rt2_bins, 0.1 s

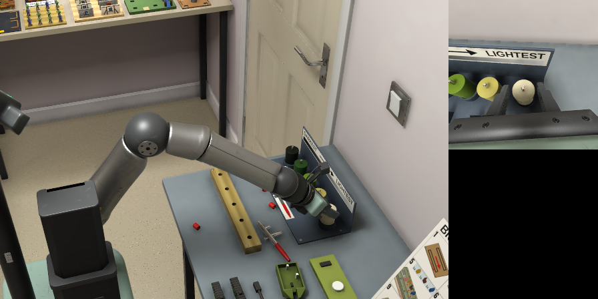R -47 -658 73, 12 -69 -71, -98 -17 0, 47. Base. Camera -1084 -27 1241, 74 -24 -63, -30 -95 1

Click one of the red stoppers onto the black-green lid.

0 129 131 135 131 128 133 145 128 128 128
